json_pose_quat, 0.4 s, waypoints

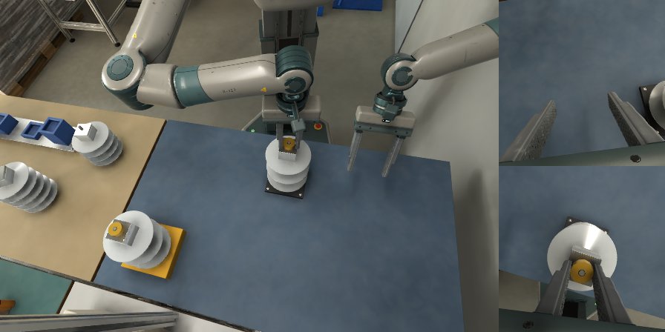R 506 -51 231, 0 0 -100, -9 -100 0, 33. L 572 159 180, 48 -13 -87, -25 -97 0, 80. Camera 909 -105 875, -47 -8 -88, 2 100 -10
{"right": {"position": [0.506, -0.051, 0.231], "rotation": [0.000, -0.999, 0.043, 0.000], "gripper": 0.033}, "left": {"position": [0.572, 0.159, 0.180], "rotation": [0.035, 0.958, -0.124, 0.257], "gripper": 0.080}}

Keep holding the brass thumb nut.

{"right": {"position": [0.505, -0.051, 0.231], "rotation": [-0.001, -0.857, 0.516, 0.001], "gripper": 0.000}}
